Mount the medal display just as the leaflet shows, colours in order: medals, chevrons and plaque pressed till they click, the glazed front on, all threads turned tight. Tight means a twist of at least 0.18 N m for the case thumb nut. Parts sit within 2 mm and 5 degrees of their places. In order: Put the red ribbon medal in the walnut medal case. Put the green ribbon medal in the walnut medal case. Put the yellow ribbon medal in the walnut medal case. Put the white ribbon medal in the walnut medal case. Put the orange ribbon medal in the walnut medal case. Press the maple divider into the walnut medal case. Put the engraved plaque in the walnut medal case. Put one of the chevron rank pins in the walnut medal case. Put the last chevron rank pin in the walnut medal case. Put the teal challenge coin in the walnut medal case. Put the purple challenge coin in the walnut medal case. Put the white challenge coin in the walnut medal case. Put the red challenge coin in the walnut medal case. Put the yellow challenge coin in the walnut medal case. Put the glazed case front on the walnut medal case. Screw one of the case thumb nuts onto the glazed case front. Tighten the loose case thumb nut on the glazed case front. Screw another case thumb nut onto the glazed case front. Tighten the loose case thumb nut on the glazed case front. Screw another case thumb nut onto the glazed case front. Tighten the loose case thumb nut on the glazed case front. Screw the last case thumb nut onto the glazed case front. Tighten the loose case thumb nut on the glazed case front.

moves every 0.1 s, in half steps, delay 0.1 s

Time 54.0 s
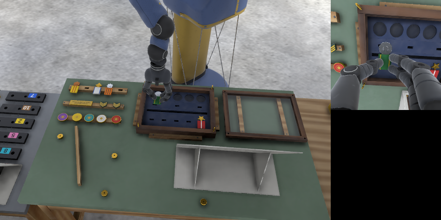C551 R495746464499600500600501493012t500482677i515517679m485517678e440606546

R578496455
R576496459
R574500460
R572508461
R570514462
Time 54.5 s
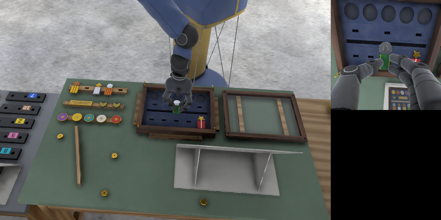C551 R517747451499600500600501493012t500482677i515517679m485517678e452612528

R560524467
R545538477
R525542487
R510534497
R503518501
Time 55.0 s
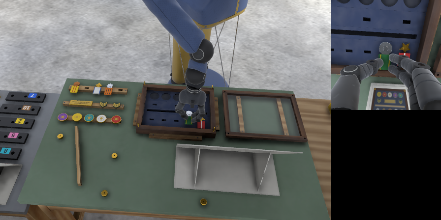C551 R529756444499600501600501493012t500482677i515517679m485517678e465615516

hold
hold
hold
hold
R500506504
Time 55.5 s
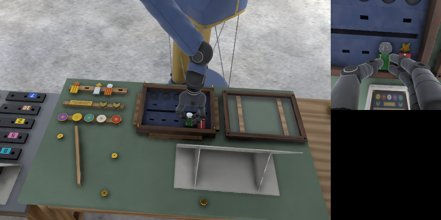C551 R530758444500600500600500493012t500482677i515517679m485517678e465617515

R498512505
R500512504
R502506504
R499506503
R499508503
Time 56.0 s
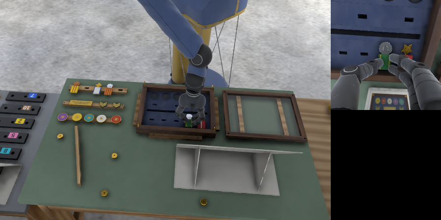C551 R530761444500600500600500493012t500482677i515517679m485517678e465618514

R499506503
hold
hold
R499506503
R500514504
R500518504
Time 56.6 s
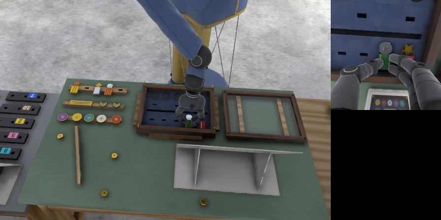C551 R529763444500600500600500493012t500482677i515517678m485517678e465619513

R499520503
R499520503
hold
R497520504
hold
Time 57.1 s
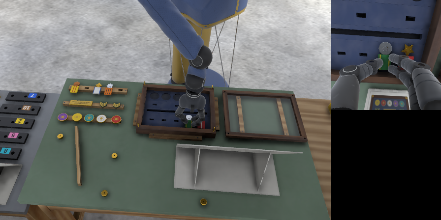C551 R530763444499600499600501494012t500482676i515516678m485516678e466619512

R497518504
R497508504
R497496504
R499494503
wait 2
R500498504t500522490i500483493m500484493
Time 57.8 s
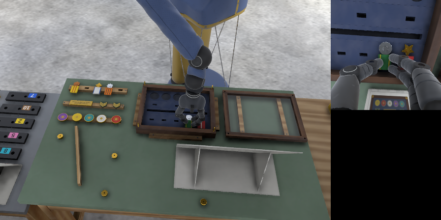C551 R530763444500600500600500494012t500482676i515517678m485517678e465619513

R499502503t500511495i500492497m500493497
R499500503t500498499i500503499m500503499
R499498503t500494500i500506500m500506500
R499494503t500493501i500507501m500507501
R500486504t500492501i500505501m500505501
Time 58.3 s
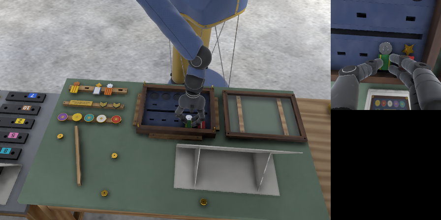C551 R529763444500600500600500493016t500481675i515519677m485519677e465619513

R500476504t500497500i500502500m500502500
R497466504e504484507
R490450507t500501500e497478515
R480438513
R455442521t500501500
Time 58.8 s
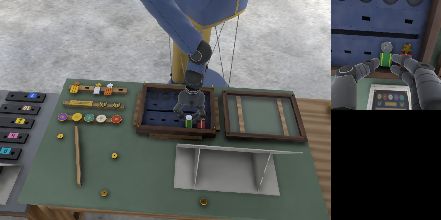C551 R528756445500600500600500493026t500474676i515523678m485523678e464615517

R433454527e473464548
R418470533e475460551
R412482538e459482552
R406494539e448500551
R403498539e452500551
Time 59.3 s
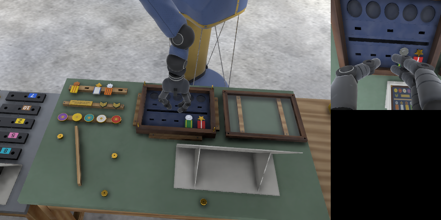C551 R509746452500600499600500493026t500475676i515523678m485523678e452607532

R406498539e458494550
R406496539e467490550
R406494539
R406494539
R406496539
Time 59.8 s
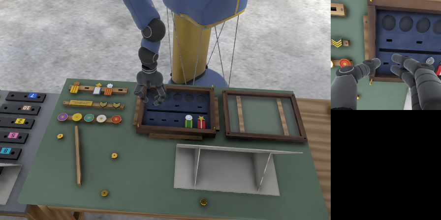C551 R482746462501600500600499493026t500475676i515523678m485523678e440604549

R406498539
R406496539
R406496539e491482539
R406494539
R406494539
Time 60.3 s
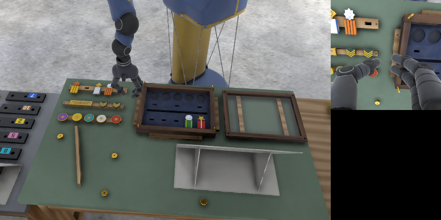C551 R456746473501600500600499493026t500475676i515523678m485523678e435599564

R406496539
R406498539
R405496538
R406494539
R406496539
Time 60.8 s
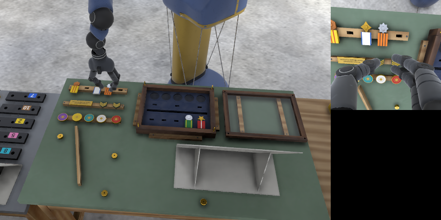C551 R429746483501600500600499493026t500475676i515523678m485523678e432595576

R403496539
R406496539
R407498538
R409508538
R411520537
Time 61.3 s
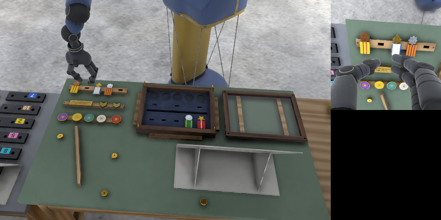C551 R402746493501600500600499493026t500475676i515523678m485523678e430594583

R431534528
R457546517
R480544510
R494530505
R501514502
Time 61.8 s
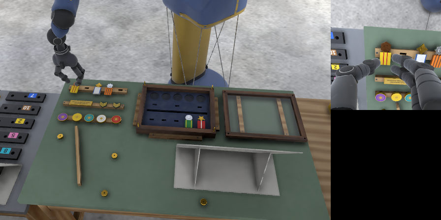C551 R386756500501600500600499493026t500475676i515523678m485523678e425601582

hold
hold
R504508500
R506520499
R504522498
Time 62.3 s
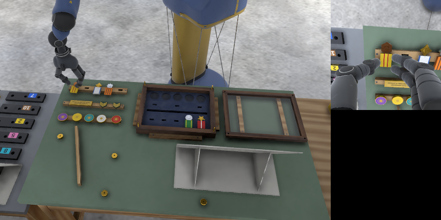C551 R386759500500600500600500493026t500475676i515523678m485523678e424603581

R502516499
hold
hold
R503496501
hold
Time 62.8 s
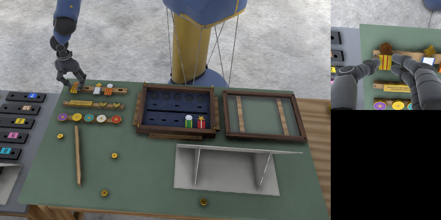C551 R386763499500600500600500493026t500475676i515523678m485523678e423605580

hold
hold
R501500502t500504500i500495500m500496500
hold
Rt500504500i500495500m500496500
R503498501t500504500i500495500m500496500
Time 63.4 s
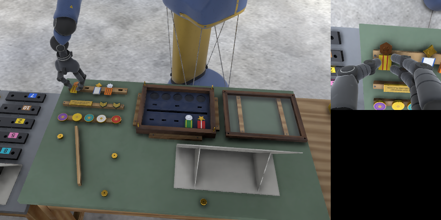C551 R386764499500600500600500493020t500478676i515520678m485521678e423605580

Rt500504500i500495500m500496500
Rt500504500i500495500m500496500
Rt500499500i500499500m500496500
Rt500501500i500498499m500499500
R501496502t500510496i500492496m500494497
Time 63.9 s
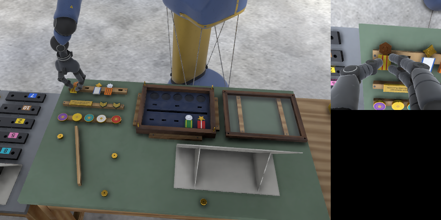C551 R387764499500600500600500493012t500481677i515516679m485516678e423605580

R501488502t500519492i500485494m500487494
R501478502t500525488i500480491m500482492
R504458500
R514442497
R535432489
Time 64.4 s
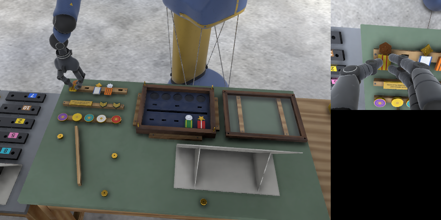C551 R387760499500600500600500493012t500481677i515516678m485516678e424603581

R560432476
R578452469e522478482
R592478464
R596492460
R596498460500500500500
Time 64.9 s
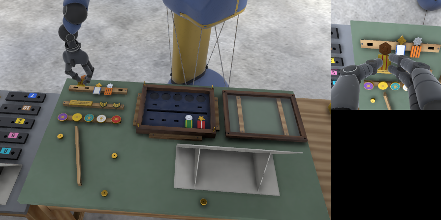C551 R404746492500600500600500493012t500481677i515516678m485516678e430594582

R595498462
R598498463
R598498463
R596498464
R595498462
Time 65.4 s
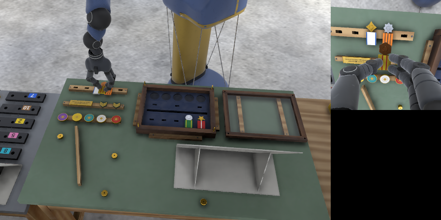C551 R430746481499600500600501493012t500481677i515516678m485516678e432595573

R597498461
R596498464
R596498464e512524444
R596496464e516524443
R596498464e515528441
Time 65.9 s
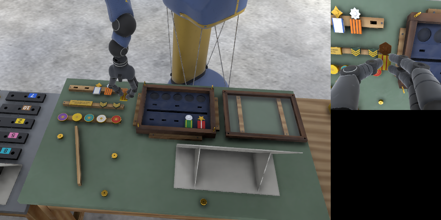C551 R457746470499600500600501493012t500481677i515516678m485516678e435600561

R595498462e516530440
R595498462e521532435
R594496465e521530440
R596496464e526530437
R596498464e534526435
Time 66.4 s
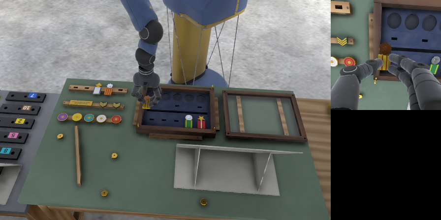C551 R484746459499600500600501493012t500481677i515516678m485516678e442606545

R594500465e536530434
R588508466e516558435
R580518468e501586436
R561532475e503578445
R542544485
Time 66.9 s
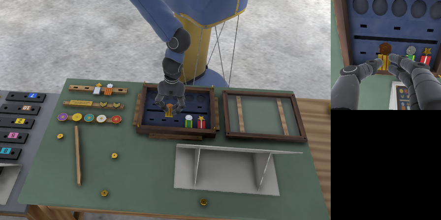C551 R509749448499600500600501493012t500481677i515516678m485516678e449617528

R527540495
R512530501
R502514504
R499502503
hold
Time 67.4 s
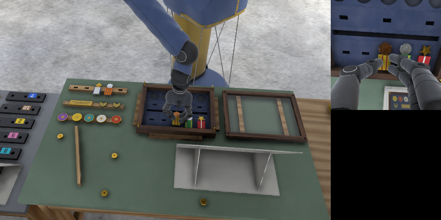C551 R515759446499600500600501493012t500481677i515516678m485516678e452624521

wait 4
R500496504
hold
hold
R501502502
R501508502
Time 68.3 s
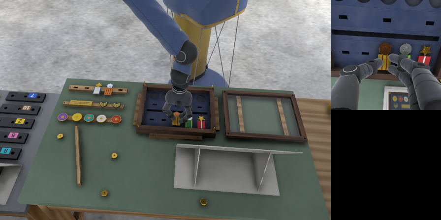C551 R515759446499600500600501494012t500481677i515516678m485516678e451625521

R499508503
R499506503
R501508502
R502508504
R502504504
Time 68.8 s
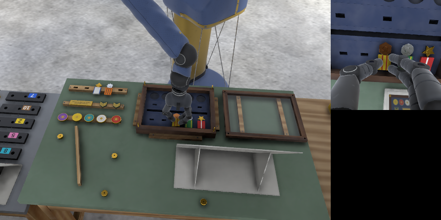C551 R515762445499600500600501494012t500481677i515516678m485516678e452626520

hold
hold
R499506503
R499512503
R499516503
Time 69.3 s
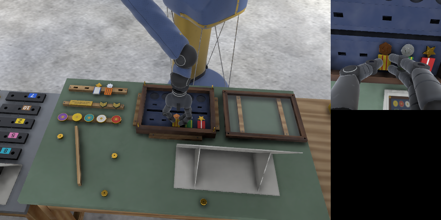C551 R515763446499600500600501494012t500481677i515516678m485516678e452626519

R499520503
R500520504
hold
hold
R497506504
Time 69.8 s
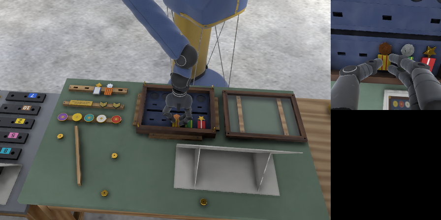C551 R515763445499600500600501494012t500481677i515516678m485516678e453627519

R497496504
R500492504
hold
hold
R500498504t500522490i500483493m500484494
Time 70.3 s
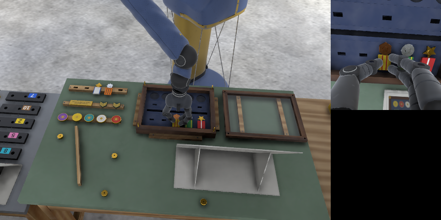C551 R515763445499600500600501494012t500481677i515516678m485516678e452627519

R500500504t500511495i500492497m500493497
Rt500499499i500503499m500503499
R499496503t500494500i500507500m500507500
R499492503t500493500i500508500m500508500
R502486504t500495501m500505501
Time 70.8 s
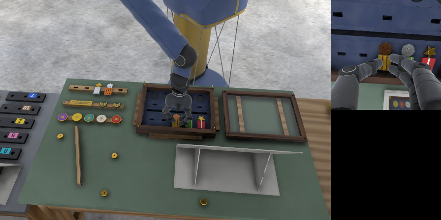C551 R515763445499600500600501494016t500480676i515518678m485518677e451627520

R502478504t500499500i500502500
R497466504
R488450508
R479440515e485476528
R461444525e491450539
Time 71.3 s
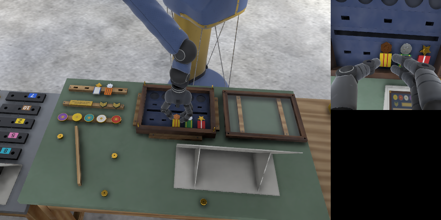C551 R514756446499600500600501493026t500475676i515524678m485524678e450624523

R443454534e502424548
R429466541e506420555
R415482548e485448559
R407492550e466476560
R405498551e459486561
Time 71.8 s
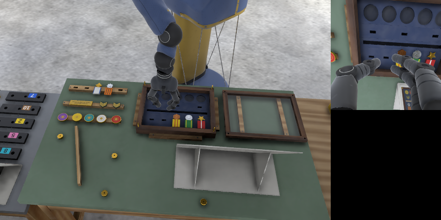C551 R497746455499600499600501493026t500475676i515524678m485523678e447606539

R405496551e467486558
R407494552e475482556
R407496552e478482554
R407496552e482484552
R407496552e484484551
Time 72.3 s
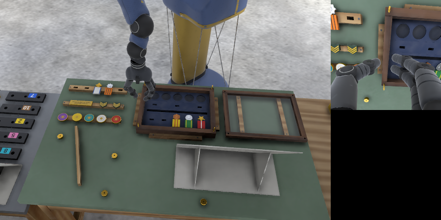C551 R470746469500600499600500493026t500475676i515524678m485523678e437600557

R407496550e486484548
R405496551
R406496553
R407494552
R407494552
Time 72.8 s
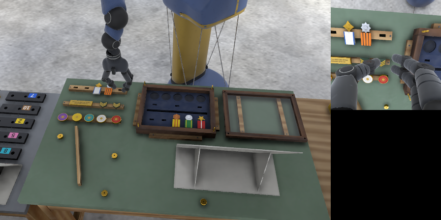C551 R444746483500600500600500493026t500475676i515524678m485523678e433594574

R407502550
R408516549
R424532541
R449544528
R475546517
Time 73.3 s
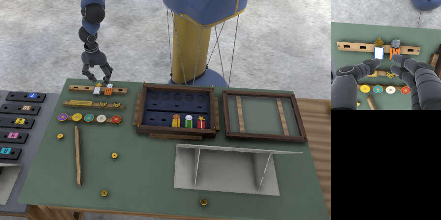C551 R419750496500600500600500493026t500475676i515524678m485523678e430594584

R491534509
R499518503
R503504501
R503498501
hold
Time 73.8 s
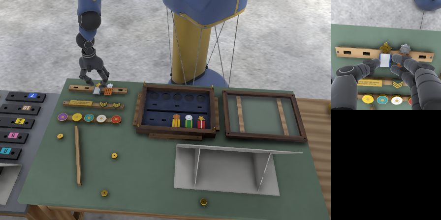C551 R416758498500600500600500493026t500475676i515524678m485523678e427598582

hold
hold
hold
R503498501
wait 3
R499508498
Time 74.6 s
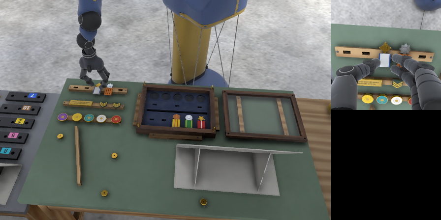C551 R416758498500600500600500493026t500475676i515524678m485523678e427598582

R498520496
R499522498
R502516499
R501506502500500500500
hold
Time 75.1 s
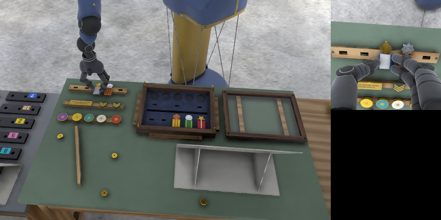C551 R415763497500600500600500493026t500475676i515524678m485523678e426601579

hold
hold
R501500502t500504500i500496500m500496500
R501502502t500505500i500495500m500495500
Rm500495500
